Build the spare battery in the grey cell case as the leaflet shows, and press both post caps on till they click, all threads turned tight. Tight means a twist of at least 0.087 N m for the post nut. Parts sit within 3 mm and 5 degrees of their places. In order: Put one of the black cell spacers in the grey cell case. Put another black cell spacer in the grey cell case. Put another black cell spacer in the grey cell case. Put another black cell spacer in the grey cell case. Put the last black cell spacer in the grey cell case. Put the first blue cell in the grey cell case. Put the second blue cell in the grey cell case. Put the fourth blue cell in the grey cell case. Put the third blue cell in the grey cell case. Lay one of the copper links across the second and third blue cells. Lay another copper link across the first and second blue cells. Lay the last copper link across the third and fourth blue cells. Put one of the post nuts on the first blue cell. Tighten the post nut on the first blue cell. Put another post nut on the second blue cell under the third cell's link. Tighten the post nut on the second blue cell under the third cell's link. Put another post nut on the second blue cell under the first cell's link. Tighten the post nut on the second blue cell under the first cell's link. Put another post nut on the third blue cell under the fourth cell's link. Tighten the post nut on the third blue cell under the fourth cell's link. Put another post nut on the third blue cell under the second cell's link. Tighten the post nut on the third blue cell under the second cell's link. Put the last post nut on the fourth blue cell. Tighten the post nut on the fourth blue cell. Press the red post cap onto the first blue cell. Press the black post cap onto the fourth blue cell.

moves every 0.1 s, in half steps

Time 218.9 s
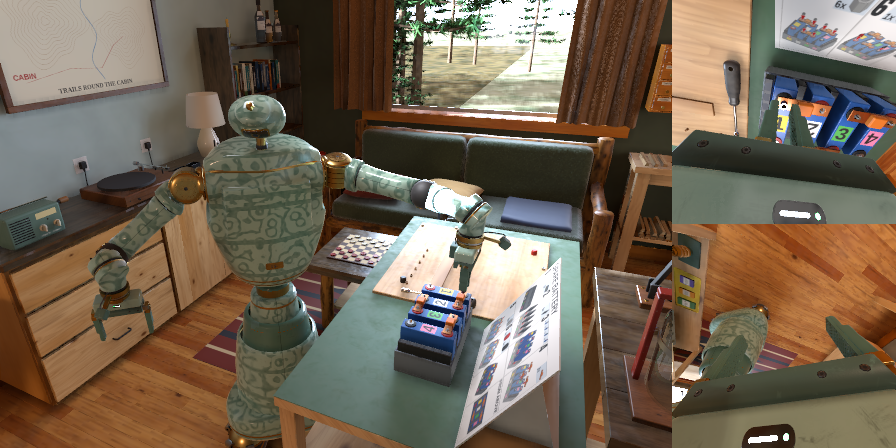C525 R357691493498600508404500473110e326661549 L583665506500600501464501407016e567623575

L500498502500392500500
L500498502502390500500
L500500502502390500500
L498500500500390500500
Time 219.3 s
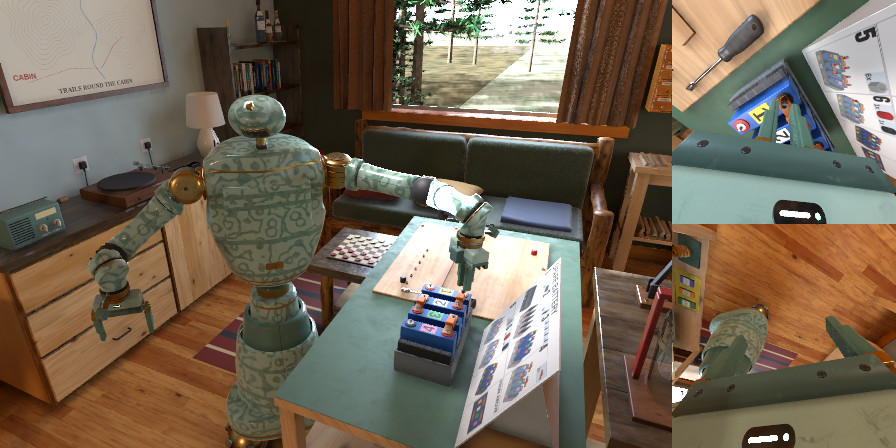C525 R357691493498600508404500473110e326661549 L583665506499600501542501409016e567621576

L498500500500390500500
L500498502500390502500
L500498502500388502500
L500498500500388500500
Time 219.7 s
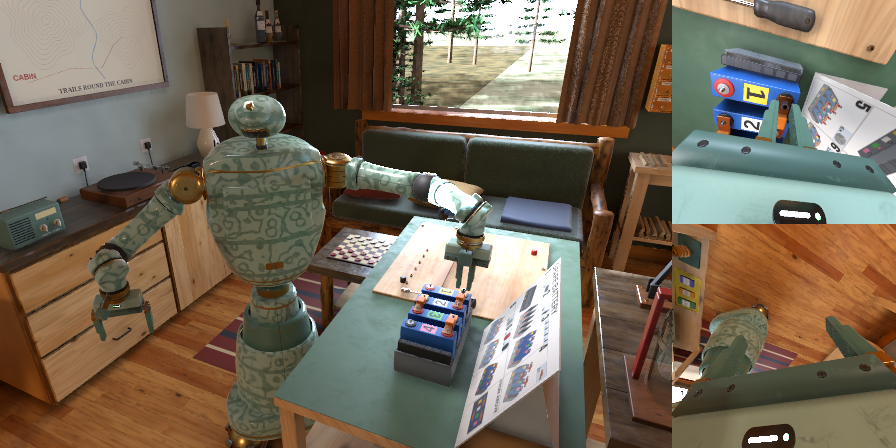C525 R357691493498600508404500473110e326661549 L583665506499600499595501468016e568618577

L500498500502390500500
L498500500502390502500
L498500500500390502500
L500500502500390500500
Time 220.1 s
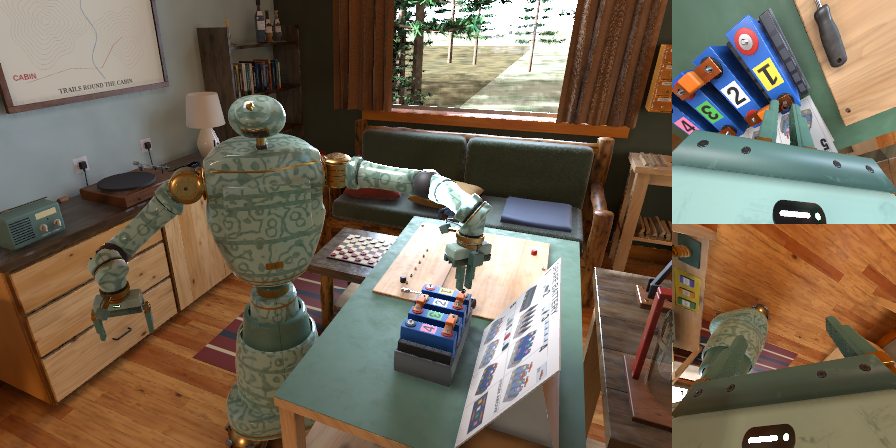C525 R357691493498600508404500473110e326661549 L583665506499600499589501545016e568616578

L500498502500390500500
L500498502502388500500e501480504
L500498500500388500500
L500498500500390500500
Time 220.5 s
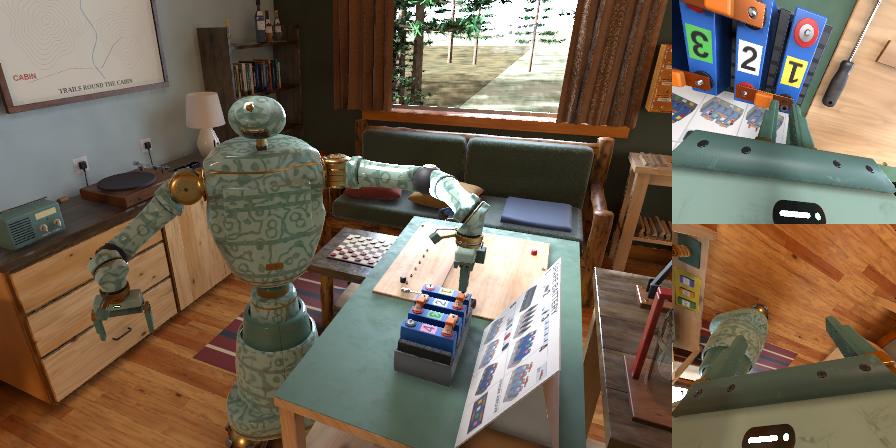C525 R357691493498600508404500473110e326661549 L583665506501600499529501596016e569613578

L500498502500390502500
L500500502500390502500
L500500502502390500500
L500500500502396500500
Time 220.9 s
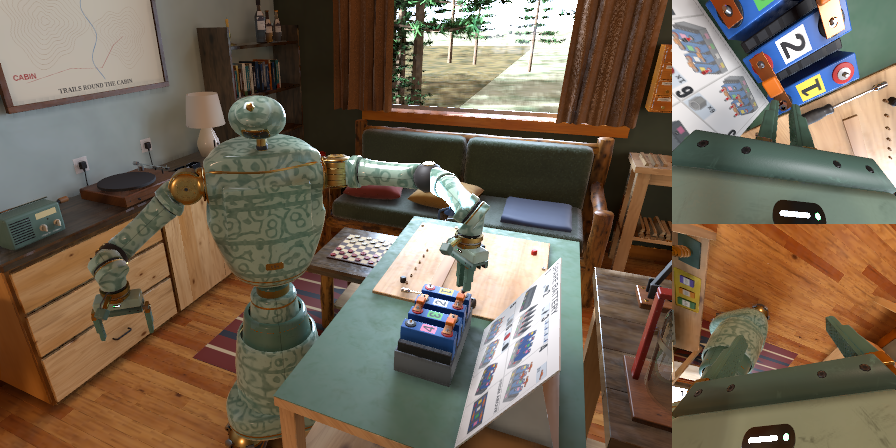C525 R357691493498600508404500473110e326661549 L583665506501600500451501587016e569610578

L500508500500430500500
L500516502500464500500
L500512502500486500500
hold
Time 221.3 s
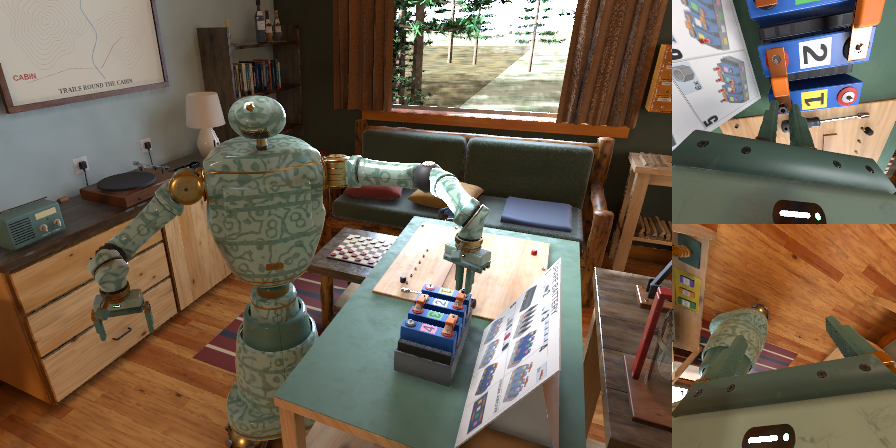C525 R357691493498600508404500473110e326661549 L583667506501600500430501572016e569610578

hold
L500500500500502500484
L500500500
hold
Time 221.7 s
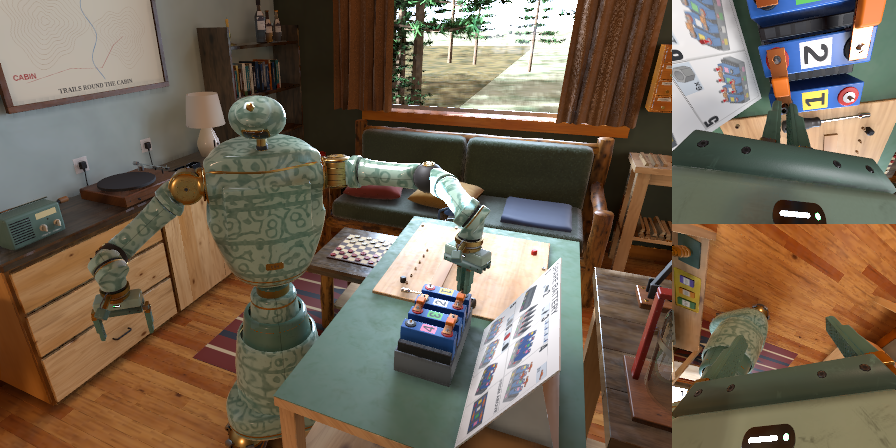C525 R357691493498600508404500473110e326661549 L583667506501600500431501572009e568610578

hold
L498498502500508500500
L498498502498544500500
L498498502498586500500
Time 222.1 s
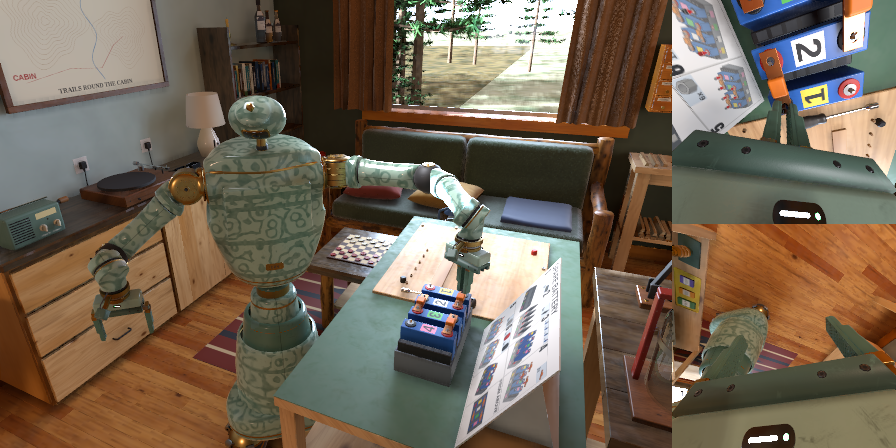C525 R357691493498600508404500473110e326661549 L583667506502600499448502585009e569611578

L498498502500608500500
L498498500500610500500
L498498500498612500500e500506502
L498498500498612500500
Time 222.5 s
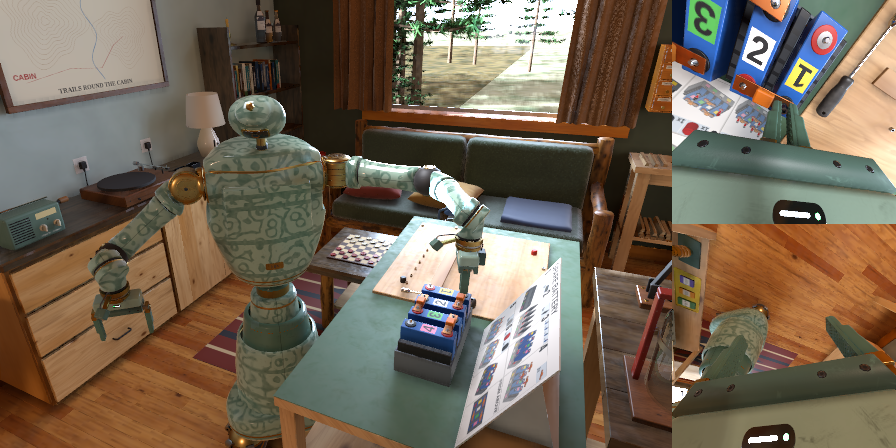C525 R357691493498600508404500473110e326661549 L583667506501600499526501597009e569613578

L498498500498612500500
L498498500500612500500
L498498500500614500500
L498498500498612502500
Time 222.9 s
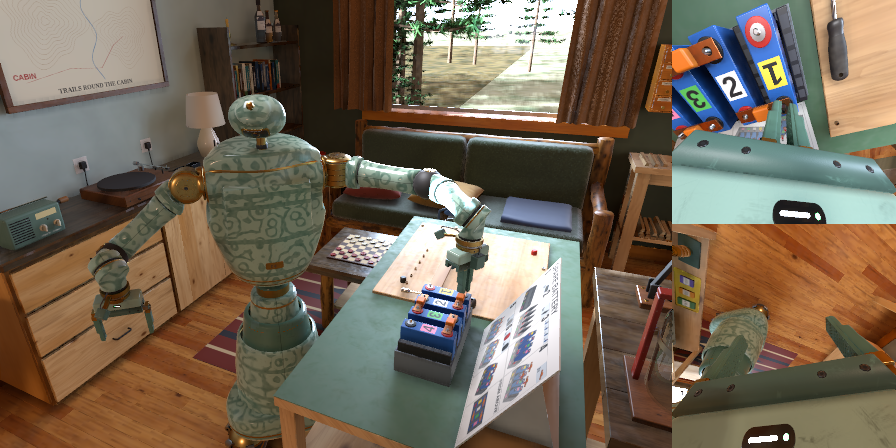C525 R357691493498600508404500473110e326661549 L583668506500600499588501547009e569616578

L498498500498612502500
L498498500498612500500
L498498500498614500500
L498498500498612500500
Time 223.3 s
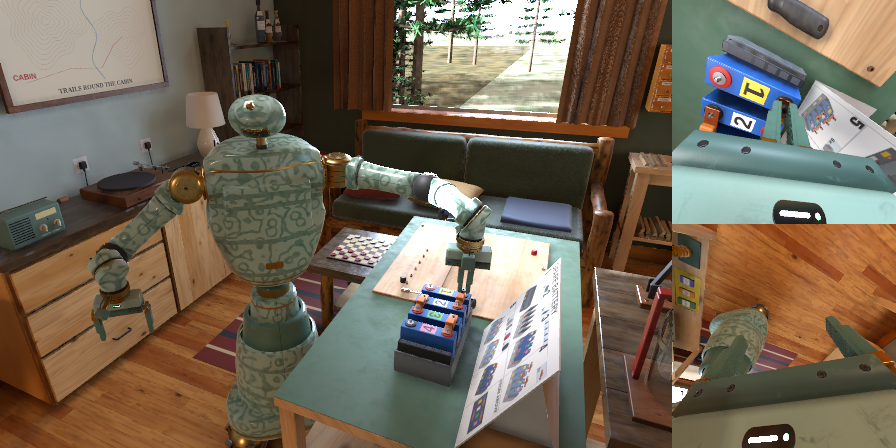C525 R357691493498600508404500473110e326661549 L583668506499600500595501468009e568619577

L498498502500610500500
L498498502500610500500
L498498502500612500500
L498498502500614500500e499506496
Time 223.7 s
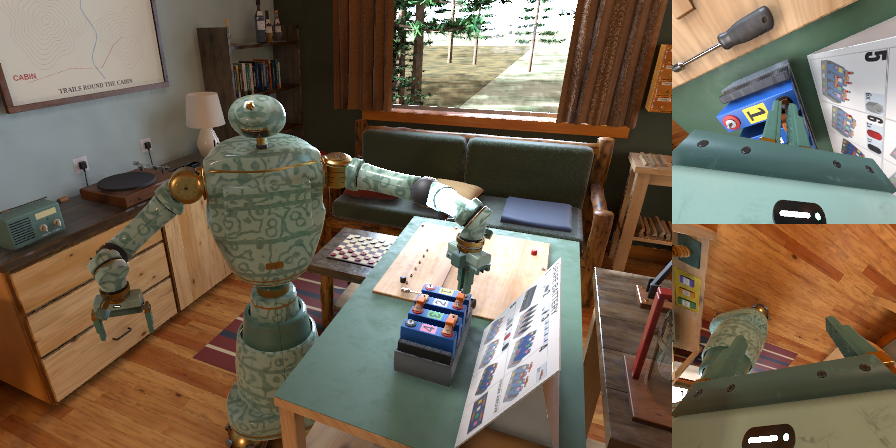C525 R357691493498600508404500473110e326661549 L583668506499600501543501410009e567621576

L498498502500610500500
L498498502500612500500
L498498502500612500500
L498498502500612500500
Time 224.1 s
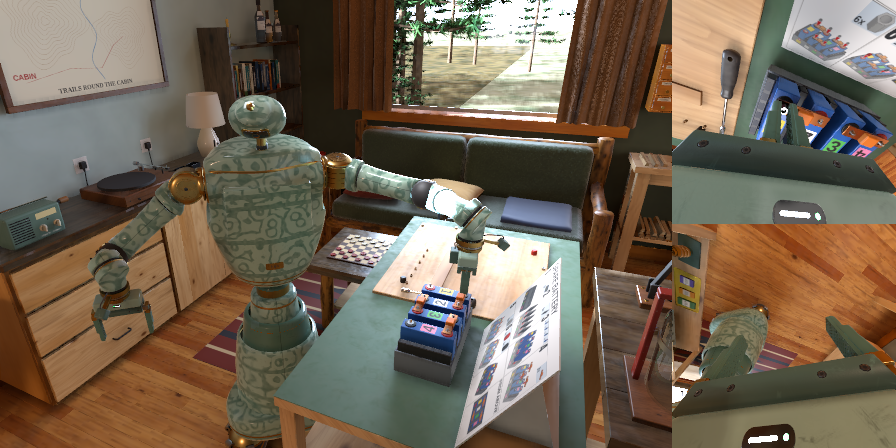C525 R357691493498600508404500473110e326661549 L583668506500600501464501407009e567623576

L498498502500612500500
L500498502500612500500
L499496504500612500500
L499496504500606500500
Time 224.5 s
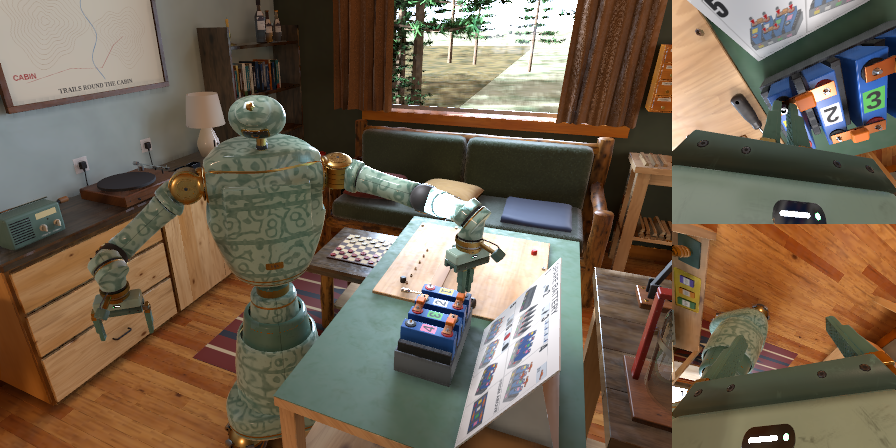C525 R357691493498600508404500473110e326661549 L583668506501600501407501462009e566627575

L500496502500568500500
L500496502500524500510
L500496502500504500503
hold
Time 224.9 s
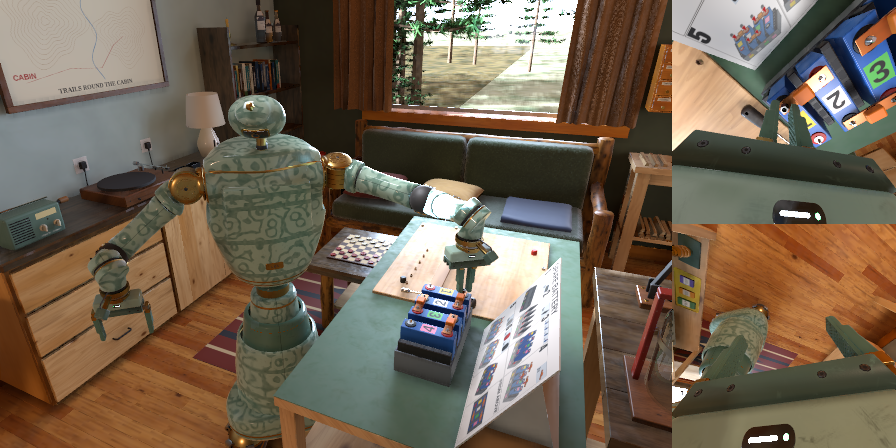C525 R357691493498600508404500473110e326661549 L583668506501600501402501482012e566628575

hold
hold
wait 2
L500490502
L500480500500492500500
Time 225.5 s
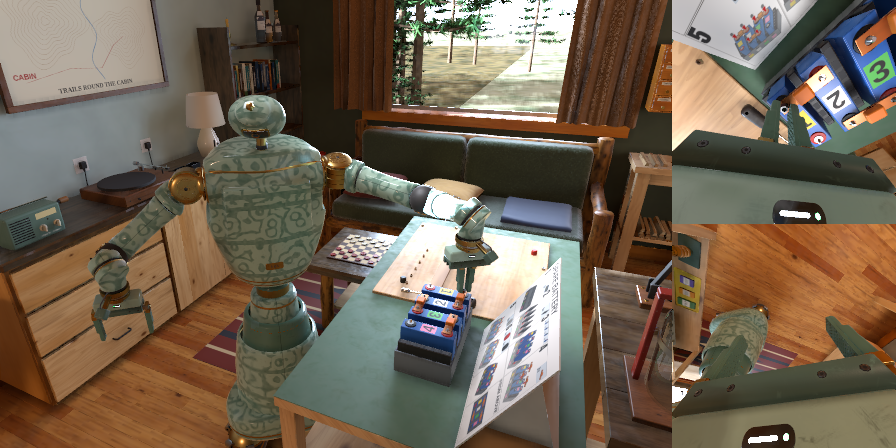C525 R357691493498600508404500473110e326661549 L583667506501600501402501482012e566627575

L500484500500454500500
L498494502500414500504
L500498502500394500500
L500498502502390500500
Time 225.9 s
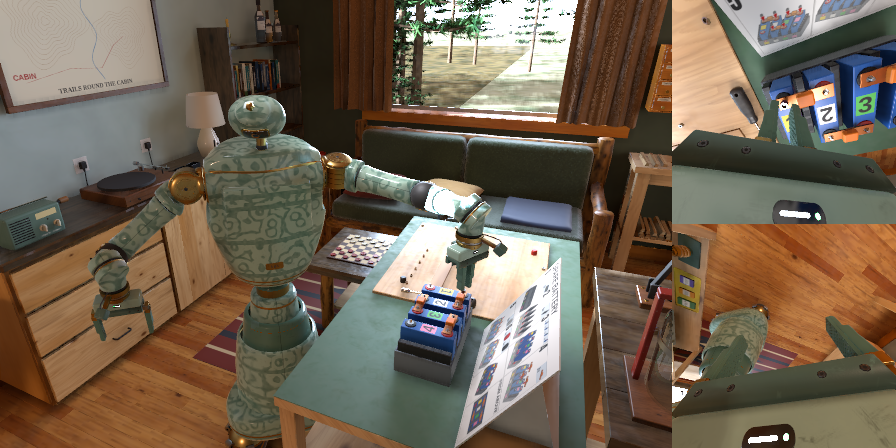C525 R357691493498600508404500473110e326661549 L583665506501600501424501436016e567624575

L498500500502390502500
L498500500500388502500
L500500502500390500500
L500498502500390500500
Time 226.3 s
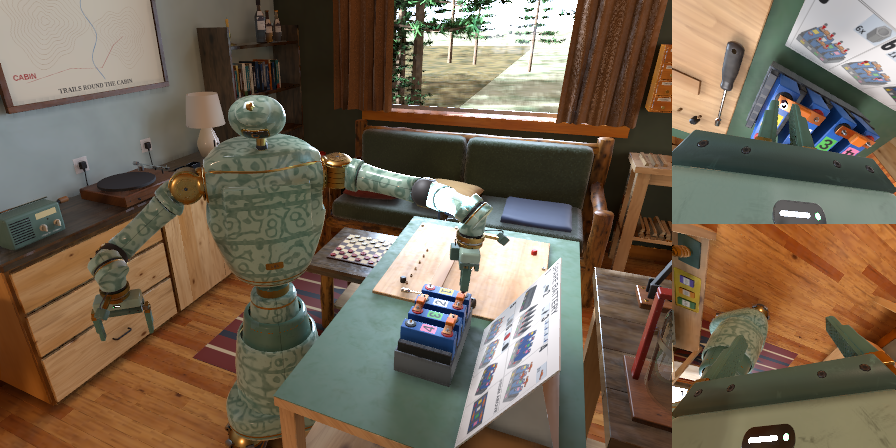C525 R357691493498600508404500473110e326661549 L583665506499600501494501400016e567622576

L500498500500390500500
L498500500502388500500
L498500502502390502500
L500498502500390502500
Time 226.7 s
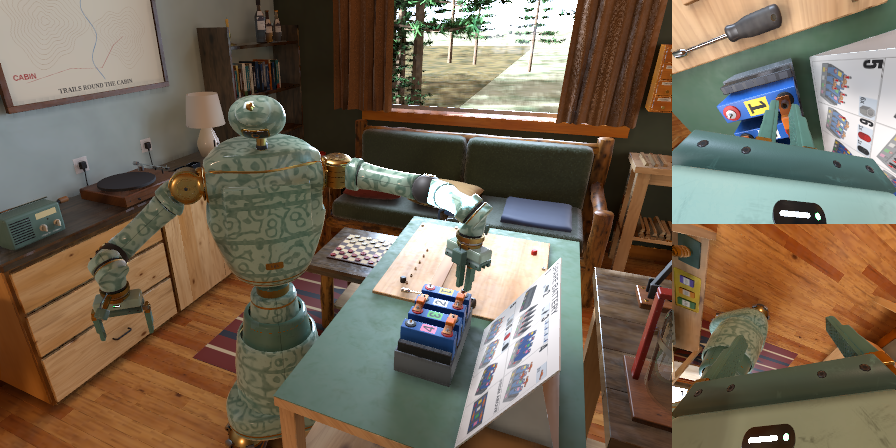C525 R357691493498600508404500473110e326661549 L583665506499600501568501426016e568619576

L500498500500392500500e503482506
L500498500502392500500
L500498500502390500500
L500500502500390500500
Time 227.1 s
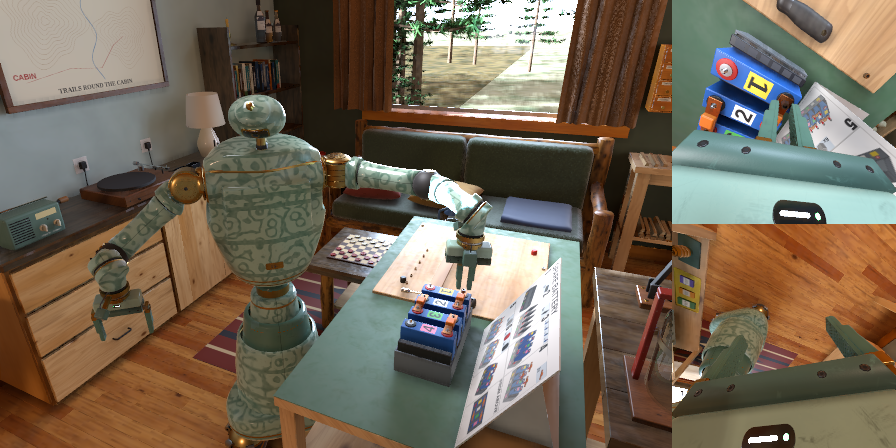C525 R357691493498600508404500473110e326661549 L583665506499600500600501497016e568616577

L500500502500390500500
L500500502500390500500
L498498500500390502500
L498498500500390502500
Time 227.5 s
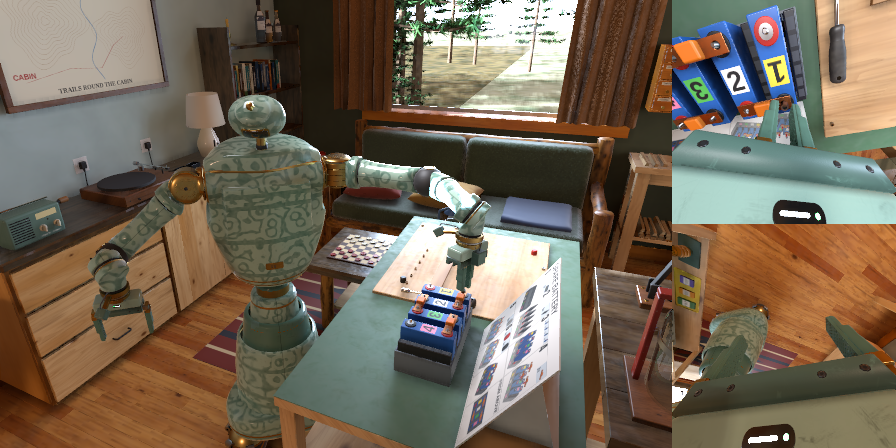C525 R357691493498600508404500473110e326661549 L583665506500600499571501570016e569614578

L500498500500390500500
L500500502502388500500
L500500500500390500500
L500500500500390500500e498478498
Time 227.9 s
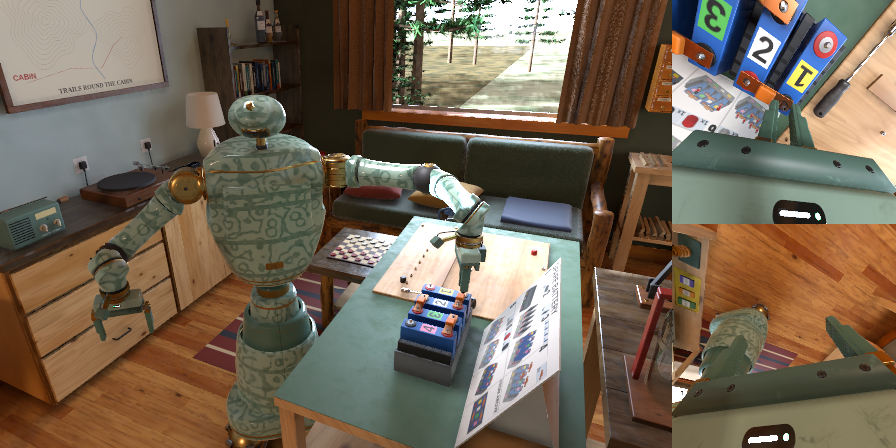C525 R357691493498600508404500473110e326661549 L583665506501600499499501600016e569611578

L500498502500390500500
L500498502500396502500
L500510502500428500500
L500518500500464500500
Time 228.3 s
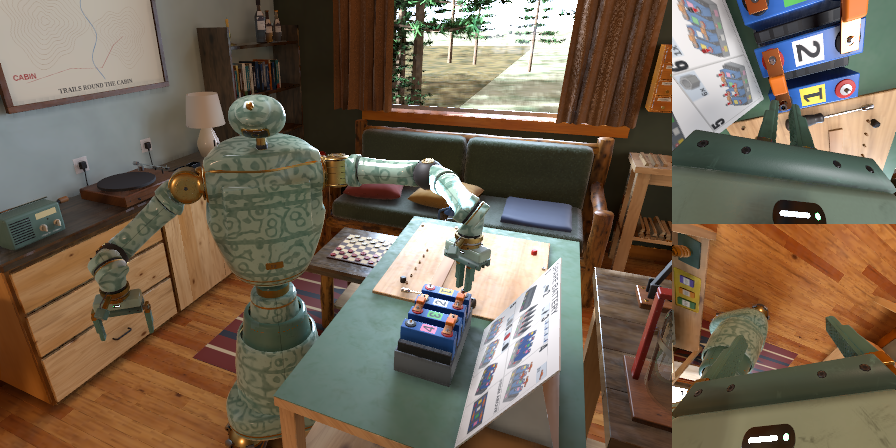C525 R357691493498600508404500473110e326661549 L583666506502600499435502576016e568608578

L500514500500488500500
hold
L500498502500500500500
L500498502500500500484
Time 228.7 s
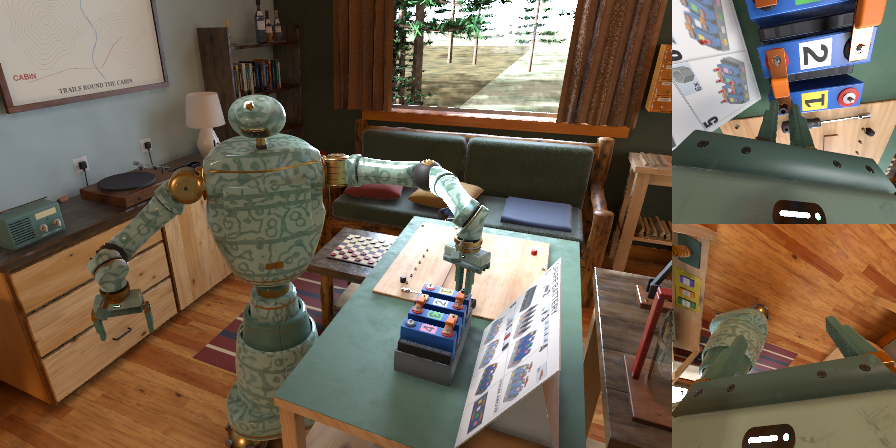C525 R357691493498600508404500473110e326661549 L583668506502600500431501572016e568609578

hold
hold
hold
L498500502500508500500
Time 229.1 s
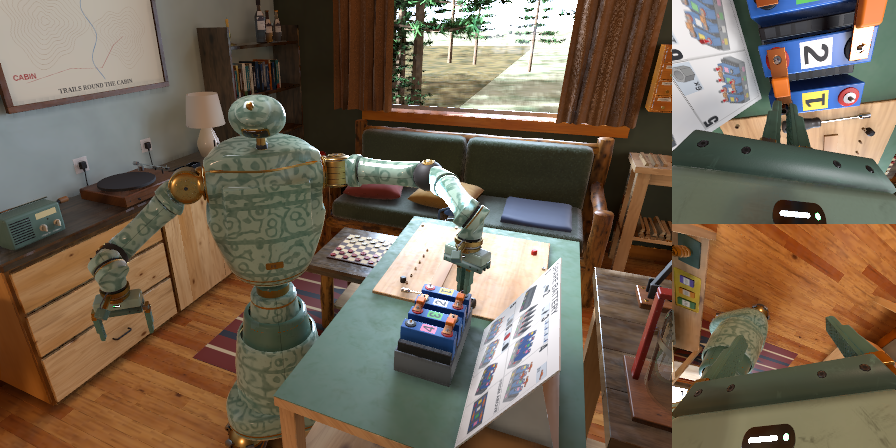C525 R357691493498600508404500473110e326661549 L583668506502600500431502572009e568609578

L498498502500546500500
L498498502500586500500
L498498500500608500500
L498498500500610500500
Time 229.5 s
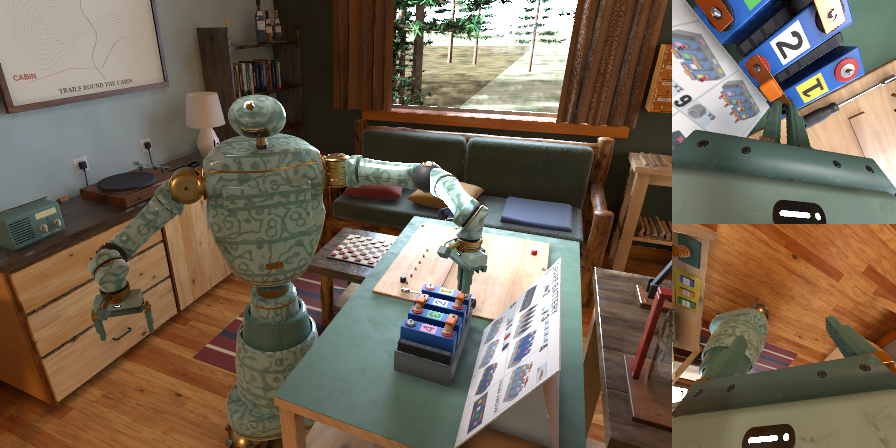C525 R357691493498600508404500473110e326661549 L583668506501600499476501597009e569611578

L498498500498610500500
L498498500498612502500
L500498500498612500500
L498498500498612500500
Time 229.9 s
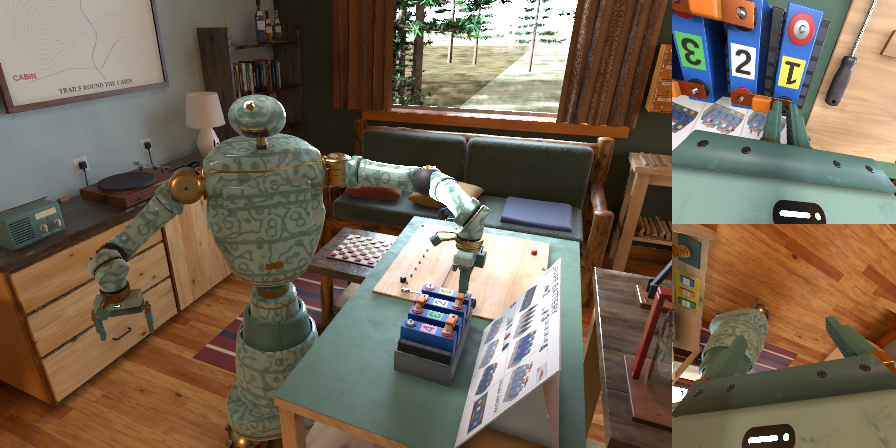C525 R357691493498600508404500473110e326661549 L583668506500600499554501584009e569614578

L498498500498612500500
L498498500500612500500
L498498500500612500500e498506498
L498498500498610500500
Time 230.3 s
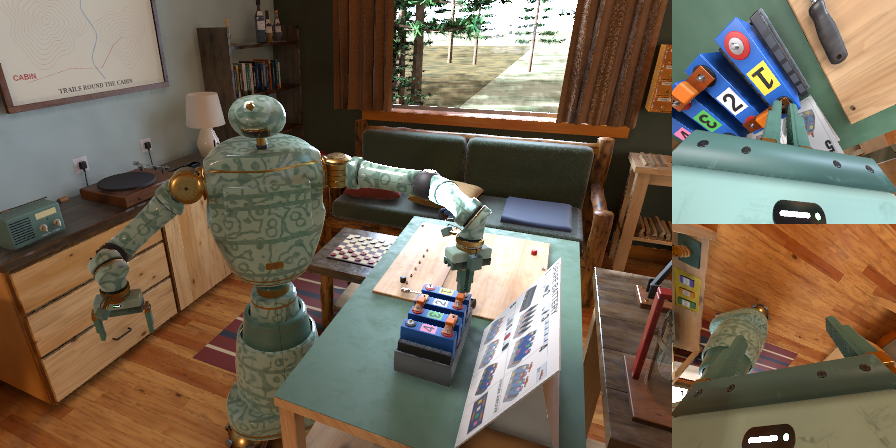C525 R357691493498600508404500473110e326661549 L583668506499600499598501519009e569616578

L498498500498612500500
L498498500500612500500
L498498500500612500500
L498498500498612502500
